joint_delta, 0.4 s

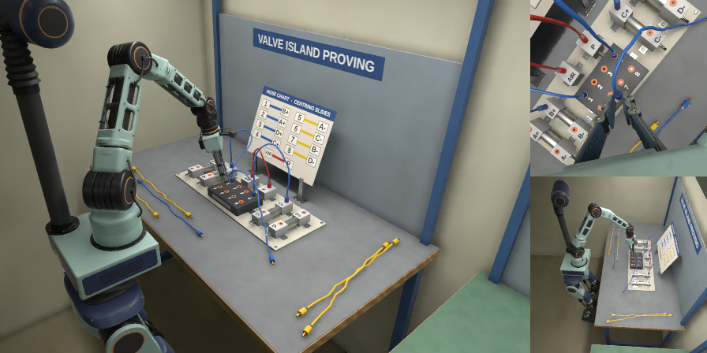R joints -47 33 -24 103 1 40 62, 512 192 137, 18 -14 -97, -59 -81 0, 16. Torso joints 421. Base. Camera -257 -981 899, 56 67 -48, 77 -63 2

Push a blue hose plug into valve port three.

R411499426570379361526485 B500500500
